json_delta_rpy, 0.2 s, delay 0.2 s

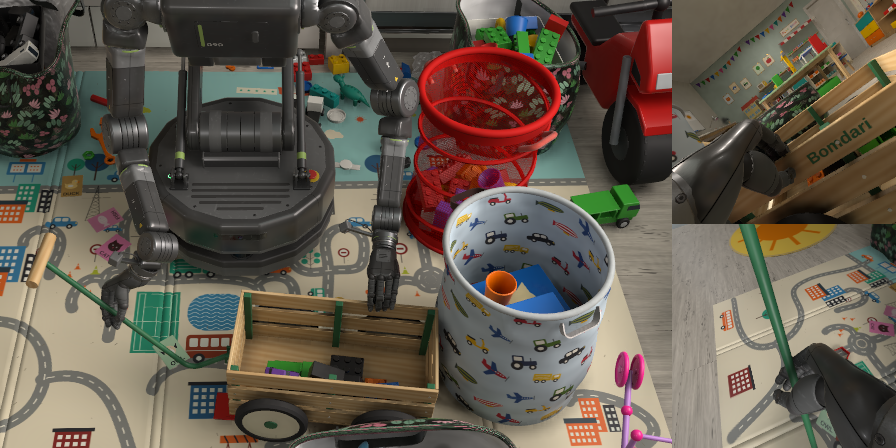R 561 -283 268, 67 -12 -73, -55 -74 -38, 5, tips 15 37 125, 21 58 126, 4 56 126, -13 69 122, -28 80 109. L 502 327 243, 61 -8 -79, -78 10 -61, 8, tips 15 -33 124, 21 -56 126, 3 -55 125, -13 -58 122, -28 -90 109. Camera 1753 85 1969, -66 7 -75, 5 100 5

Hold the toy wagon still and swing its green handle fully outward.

{"right": {"position": {"x": -1.8, "y": -9.1, "z": -32.2}, "rotation": {"roll": 5.1, "pitch": 0.3, "yaw": -2.5}, "grip": 0.04}, "left": {"grip": 0.00}}
